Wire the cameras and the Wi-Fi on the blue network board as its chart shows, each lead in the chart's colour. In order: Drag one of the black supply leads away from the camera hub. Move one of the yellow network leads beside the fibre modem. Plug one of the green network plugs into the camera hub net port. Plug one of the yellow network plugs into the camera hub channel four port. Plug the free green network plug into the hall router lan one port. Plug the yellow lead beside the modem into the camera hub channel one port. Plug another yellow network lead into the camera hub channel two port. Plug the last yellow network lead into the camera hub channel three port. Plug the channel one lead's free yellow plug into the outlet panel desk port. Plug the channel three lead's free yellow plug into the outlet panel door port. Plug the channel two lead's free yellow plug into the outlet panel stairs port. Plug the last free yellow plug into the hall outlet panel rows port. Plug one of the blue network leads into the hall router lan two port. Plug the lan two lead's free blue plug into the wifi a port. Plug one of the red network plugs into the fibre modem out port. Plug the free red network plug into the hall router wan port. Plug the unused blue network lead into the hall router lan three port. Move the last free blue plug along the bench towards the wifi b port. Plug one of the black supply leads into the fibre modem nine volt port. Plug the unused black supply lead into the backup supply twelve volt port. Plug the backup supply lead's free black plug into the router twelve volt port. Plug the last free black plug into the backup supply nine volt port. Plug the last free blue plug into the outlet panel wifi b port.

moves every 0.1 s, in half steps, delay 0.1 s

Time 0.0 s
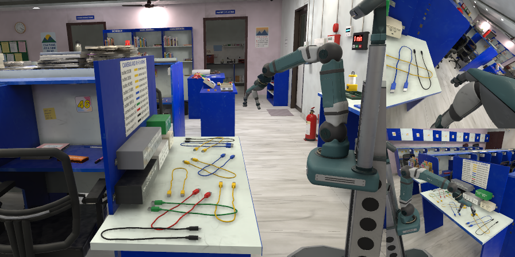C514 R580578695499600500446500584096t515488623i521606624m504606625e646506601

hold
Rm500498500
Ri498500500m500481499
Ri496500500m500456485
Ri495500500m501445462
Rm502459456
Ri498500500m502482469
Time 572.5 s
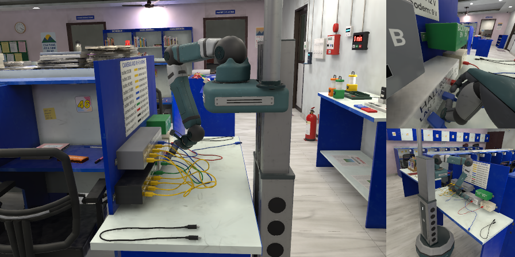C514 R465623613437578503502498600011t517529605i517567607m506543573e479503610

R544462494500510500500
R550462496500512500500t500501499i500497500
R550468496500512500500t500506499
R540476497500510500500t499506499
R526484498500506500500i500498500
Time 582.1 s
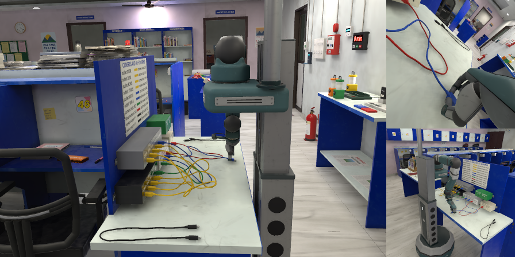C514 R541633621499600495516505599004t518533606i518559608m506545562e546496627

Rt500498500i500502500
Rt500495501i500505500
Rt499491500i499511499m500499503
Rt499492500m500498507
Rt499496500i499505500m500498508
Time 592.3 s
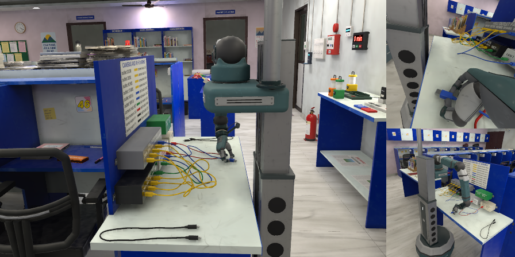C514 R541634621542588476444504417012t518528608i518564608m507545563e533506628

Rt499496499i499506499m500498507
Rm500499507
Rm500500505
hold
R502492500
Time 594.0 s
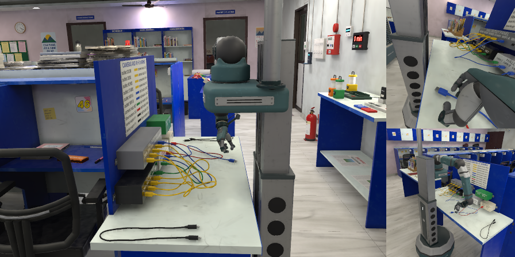C514 R542624629541588475443503418018t517524607i517570607m507543574e533500628

R498508474489510489500t500506498i501495499m500500498
R498508478t500502499i500498500m499500500
Rt500506499i501495499m500500498
Rt500499500i500499500m500500501
Rt500499501i500501501
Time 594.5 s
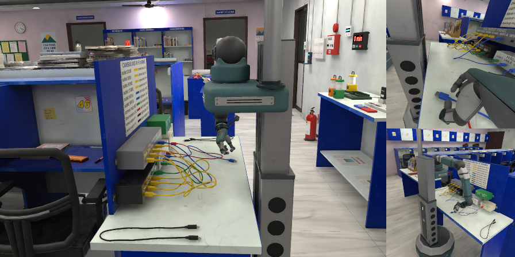C514 R542625625544584469440502420012t517528605i517566607m506543573e533503628

hold
hold
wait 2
R498500500
hold
hold
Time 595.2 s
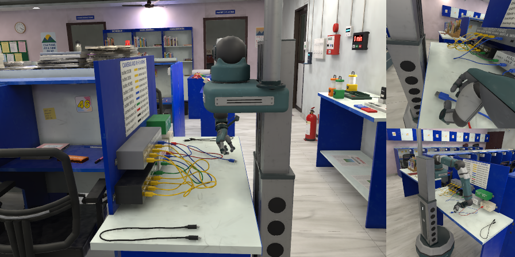C514 R542625625544584469440502420013t517527606i517567608m506543574e533503628

hold
Rt500505500i500495500
hold
Ri500495500
Ri500495500
Rt500501500i500495500
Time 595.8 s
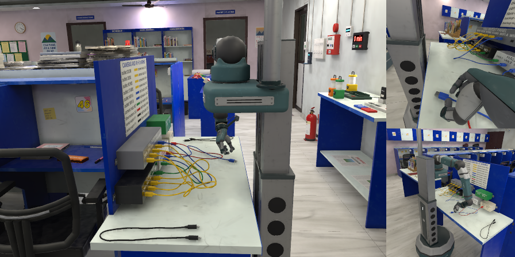C514 R542625625544584469440502420006t517532607i518561608m506543574e533503628

Rt500498500i501495500
Rt500496500i501495500
Ri501495500
Ri500495500
Rt500502499i500499499
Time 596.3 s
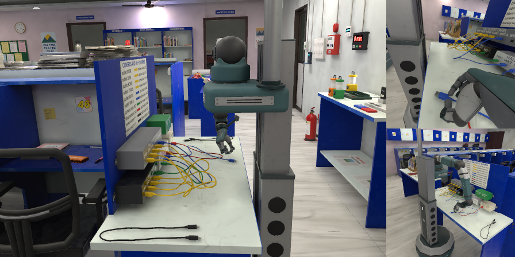C514 R542625625544584469440502420005t517528606i519554608m506543574e533503628

Rt501509497i501495496m500500498
Rt500505500i500498500m500500501
Rt500504501i500498501m500500501
Rt500503501
Rt500504500
Rt500504500
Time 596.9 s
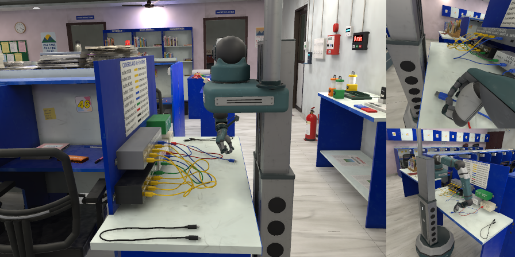C514 R542625625544584469440502420000t518536606i519551608m506543574e533503628

Rt500505500
hold
R500498496498502498500i500499499
R499496492496504496500t500501498i500497498m500500498
R501494486492504495500i501497498m500500497
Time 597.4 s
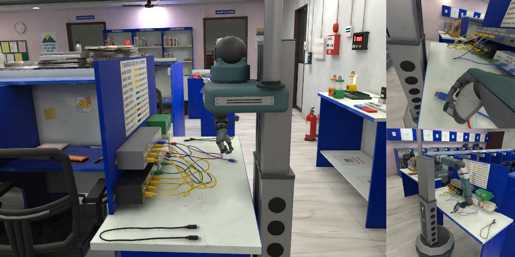C514 R542625624545583468439502420000t517540607i519552608m506543574e533503628

R500492482489506493500m500500497
R500492480491508491500m500500497
R500494482491506493500i500498499m500500497
R501496488494504497500
hold
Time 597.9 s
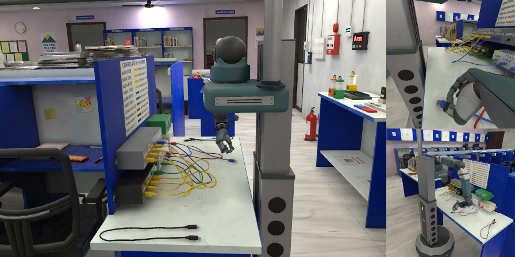C514 R542623620548578460436500423000t517539606i520551607m507543570e533504628

hold
hold
R500492500t500501500i500500499
R498486504t500494502i499508500m500500502
R497486512t500488502i498516501m500499503
R496492520500500500500t500488500i498517500m500499504
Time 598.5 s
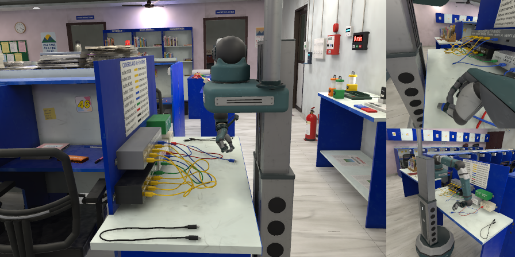C514 R542622620548578459435500424000t517538606i519553607m507543569e533503628

R495506531500498500500t500490500m500500502
R493518535m500501503
R493520531500498500500t500497500
R494516523
hold
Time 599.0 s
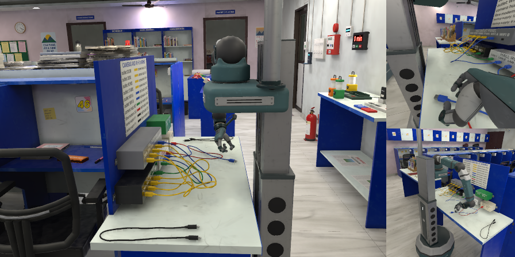C514 R541624627549577459436499423017t517524607i517569607m507543574e531510627

hold
hold
hold
R500500502
hold
R500500500
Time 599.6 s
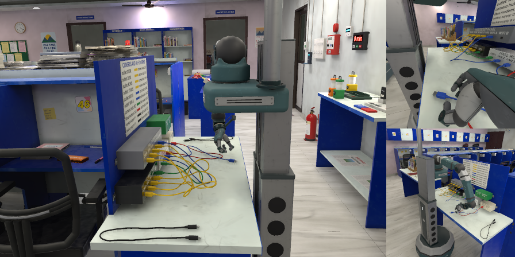C514 R540624628549577460437500423017t517524607i517569607m507543575e531510627

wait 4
R498500500500500500500
hold
hold
hold
R503504486t500502499i500499500
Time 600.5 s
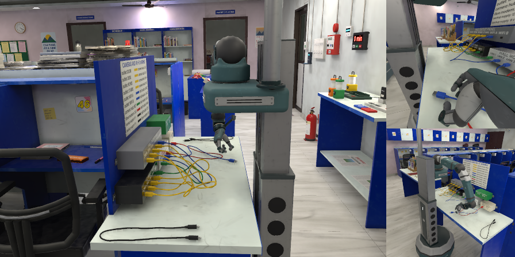C514 R540625628549577460437500423017t517524607i517569607m507543575e531510627

R505508469t500505499i501496499m500500498
R509514459502502500500t500502500i500499500m500500499
R510520457502504500500t500505499i500495499m500500498
R507530469t500499500i500499500m500500501
R503536488t500503499i501496499m500500498
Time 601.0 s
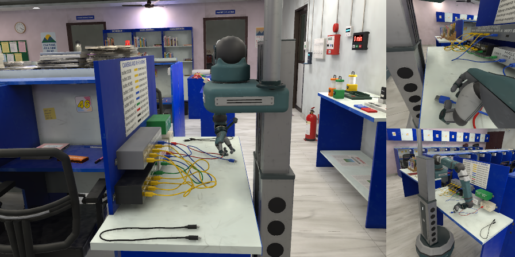C514 R542628620548578459435500424011t517529606i518566607m507543573e533510627

R500532498t500498501i500502501m500500501
R500524500t500498501
R500514500i499503501
hold
hold
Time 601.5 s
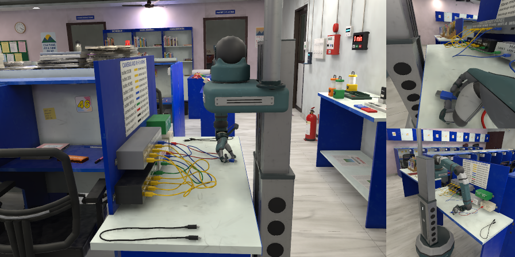C514 R542634619548578459435500424013t517527606i517567607m507543574e533516627

Rt500505500i500495500
hold
hold
Ri501495500
hold
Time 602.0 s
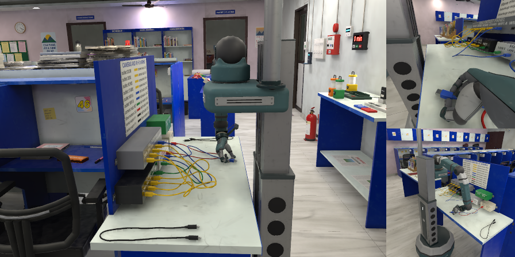C514 R542634619548578459435500424007t518531606i518563608m507543574e533516627

Rt500501500i501495500
Ri499500500
Rt501505497i501494497m500500499
Rt501512494i502488493m500500497
Rt502516491i504483490
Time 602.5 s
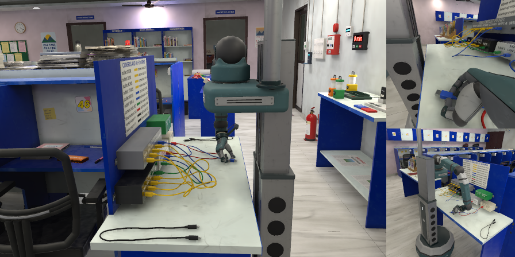C514 R542634619548578459435500424003t518533606i518559608m507543573e533516627

Rt501513494i503487493m500500497
Rt501509496i502491496m500500497
Rt500507497i500492496m500500497
R500490500m500500497
R500478500m500500497
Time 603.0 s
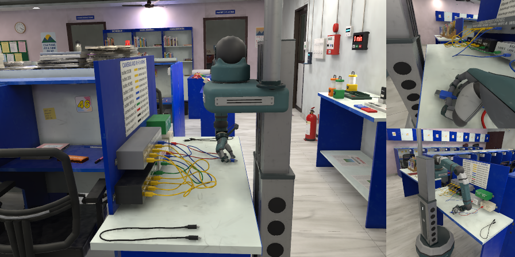C514 R542634619548578459435500424003t518533607i519558608m507543568e533515627

R500462500
R500452498m500500497
R500456500
R500468500
R500484500t500507496m500501498
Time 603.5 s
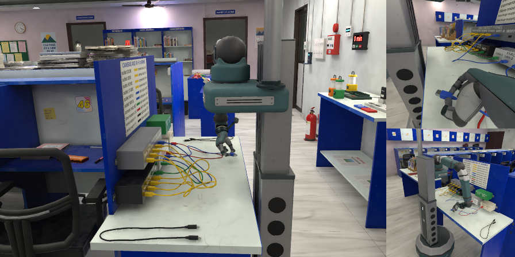C514 R542625619548578460435501424003t518533607i518558608m507544564e533504628

hold
hold
hold
hold
R500496500
R500482500e500484500
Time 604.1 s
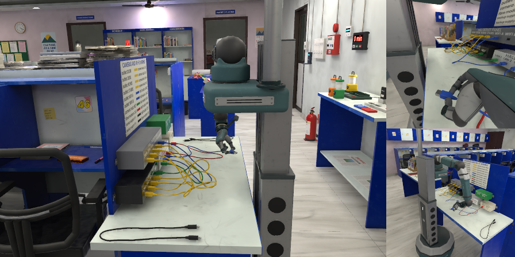C514 R542623619548578459435500424004t518533607i518559608m507545562e533504628

R500466500e500466500
R500452500e500452500
R500446498e500446500
R500446500e500446500
R500454500e500454500
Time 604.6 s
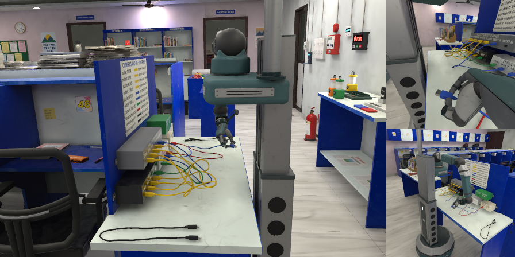C514 R542613619548578459435500424004t518533607i518559608m507545562e533492628

R500460500e500460500
R500464500e500464500
R500472500t499507496i502491495e502474498
Re502488498
Re502498498
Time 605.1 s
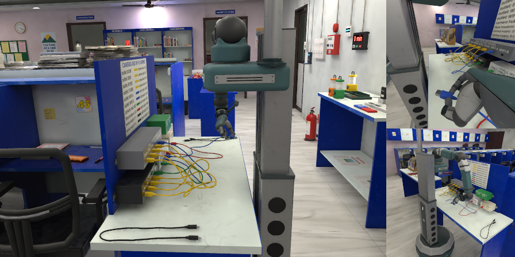C514 R542604619548578459435500424004t517533607i518559608m507545562e533484628

Re502502498
hold
hold
R492498495507504491500
R481496492516510479500
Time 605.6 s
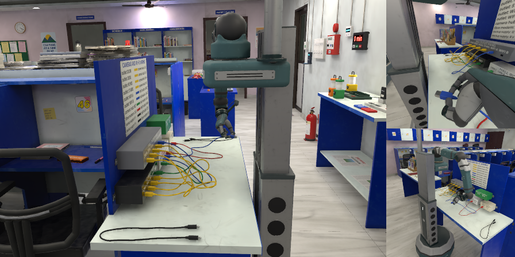C514 R542604619548578459435500424004t517533606i519559608m507545562e533484628

R467496485531522463500
R452494482544534454500t499508496
R446492478552546453500t500509495i502489493
R444490475557554457500t500511494i502487492
R446490474559560467500t500513493i502486491
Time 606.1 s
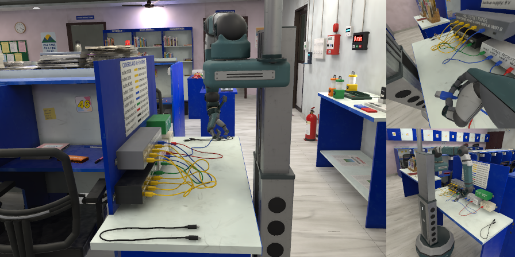C514 R531602615565569469426548453003t516533606i519559608m507545562e519467626

R446490476558564477500t501514492i503485490
R448490476557570485500t501516491i502483489
R450490476556572495500
R450490474555574505500
R448492474552574516500
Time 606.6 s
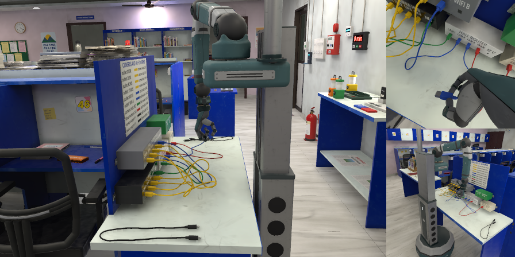C514 R517600609559574467429567521003t516533606i520558609m507545562e509454620

R443492473548574524500
R441492473543574534500
R439494471540570543500
R439496469535566553500
R437496469529562562500
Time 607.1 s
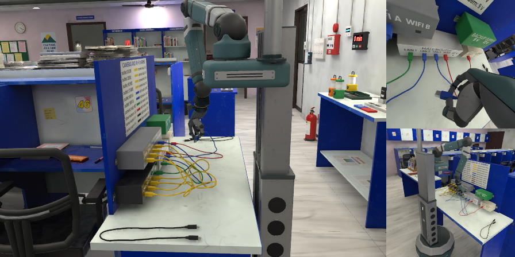C514 R499598602512597477457526586003t515534606i520558609m507545562e495458616

R437498471522558568500
R439500471514550573500
R440500473510542575500
R440502479506526566500
R445506485500512548500
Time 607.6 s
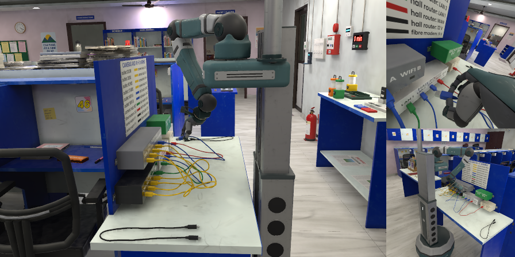C514 R483597597454589497491498600003t515534606i520558608m507545562e482480612

R455508494498502526500t503514492i501485490m500501500
R470506499499498512500t503512493i501487491
R484504501t502508496i500490494m500501499
Rt502506497i502491495
hold
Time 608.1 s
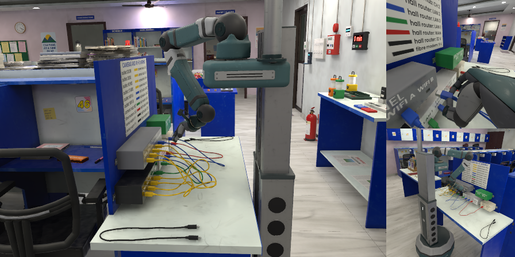C514 R472597595435576500496497600004t516533607i518559608m507546562e475489605

Rt501507496m500500501
hold
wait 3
R502500500
hold
hold
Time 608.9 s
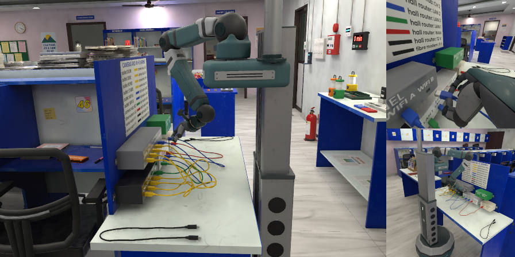C514 R472597595435576500496497600004t516533607i520558609m507546563e475489605

hold
R492502505498498496500
R485502507495496492500
R481500508495494490500
R480498504497494492500
R482498502498494494500
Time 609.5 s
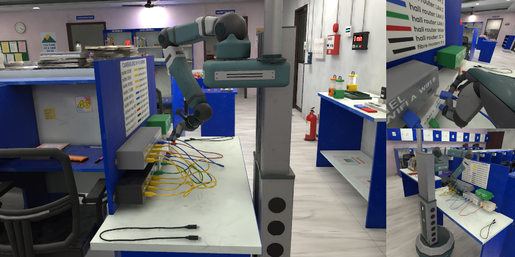C514 R470598596439579496493500600004t516533607i520558609m507546563e473483604

R484498499500494498500
R486498497500496500500
R490500495500496500500
R494500495
R495500492500496500500
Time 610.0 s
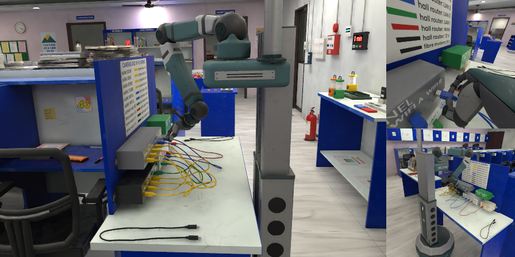C514 R466598595440580493489501599004t516533607i520558609m507546563e472482603

R495500490t501508496i500490494
R495500490t502510495i501488493
R497500490500498500500t502511494i501486491
R495500490500496500500t503513493i502485490
R495502488t503514493i499483488
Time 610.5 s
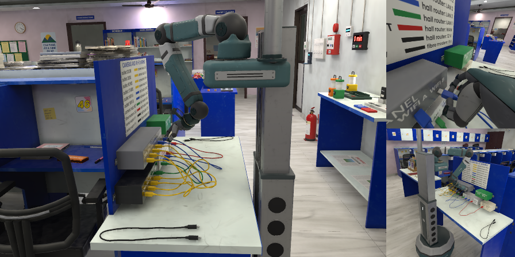C514 R466597594440579491487501599003t516534605i523558608m507546563e470482601

R497500492i500483489
Rt504515492i504482488
hold
Rt503514492i504484489
Rt503511494i503486491
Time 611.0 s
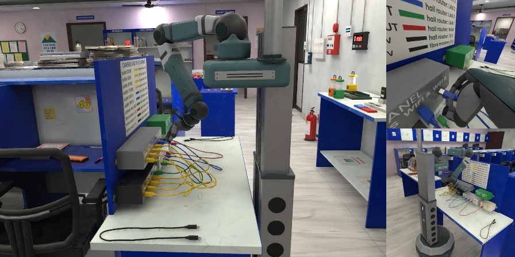C514 R465598592440579491486501599004t516533606i518559608m507546563e469482600

Rt503513493i504484490
Rt503515492i504483489
Rt503516491i504482488
R502500500
R508500499
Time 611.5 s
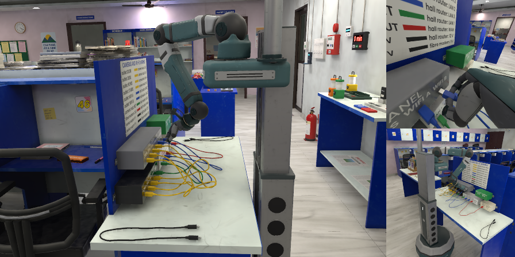C514 R465598592440579491486501599004t516533606i518559608m507546563e469482600

R516500503502502498500t502514492i504484489
R521500506504502496500t501510495i502488492m500500499
R521500510503500492500t500506497i502491494
R519500512505498488500
R511500513505496490500
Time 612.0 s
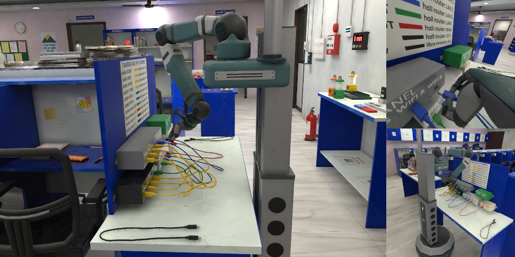C514 R470598593443582493487499599004t516533607i518559608m507546562e473482604

R507500511505496492500m500499501
hold
hold
hold
hold
hold
